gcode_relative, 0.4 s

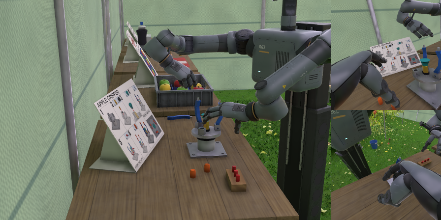R 452 -187 1109, -53 -29 -80, -25 95 -18, 24, tips 17 19 123, 26 74 125, 6 44 74, -13 41 66. L 555 157 1044, -5 -62 -78, -64 62 -45, 96, tips 17 13 122, 29 -106 123, 6 -107 125, -18 -107 121. Base. Camera 1457 1176 1510, -52 -80 -29, -84 55 -2

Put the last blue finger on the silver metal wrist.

T1 G91 G1 X-35.8 Y-59.0 Z-21.4 A2.4 B-4.6 C27.1 S24.2
T2 G91 G1 X11.6 Y10.7 Z-2.9 A0.3 B-0.1 C-1.6 S96.0
